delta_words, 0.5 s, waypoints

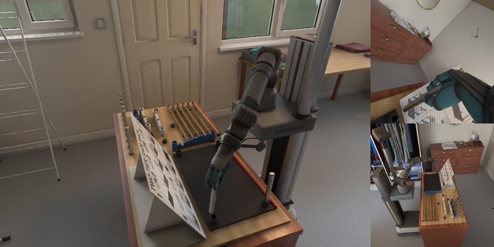R 82 510 500, -14 98 -16, -66 -21 -72, 9, tips 13 31 103, 19 53 103, 3 52 101. Base. Camera 704, -1 51 86, 100 2 0

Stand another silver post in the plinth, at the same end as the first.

R right 3 down 25 away 5 tipaway 2 tipright 4 close 9t501508497i499496499m500497499 B500500500
